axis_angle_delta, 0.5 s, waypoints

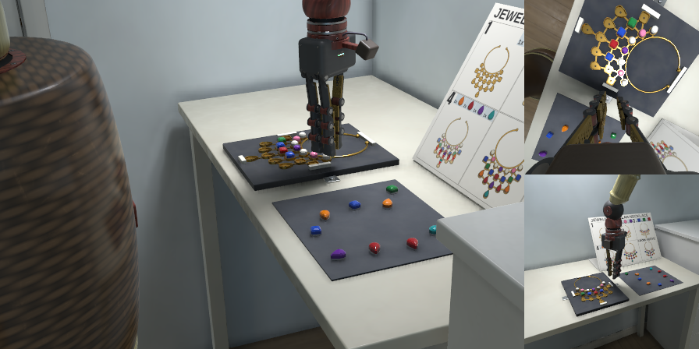R 611 241 848, 0 0 -100, 93 36 1, 21. Camera 57 -674 1246, 39 83 -39, 90 -44 -6

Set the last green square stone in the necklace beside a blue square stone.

position: 4.2 -11.3 -1.4; rotation: -0.01 0.01 -1.00 19.9
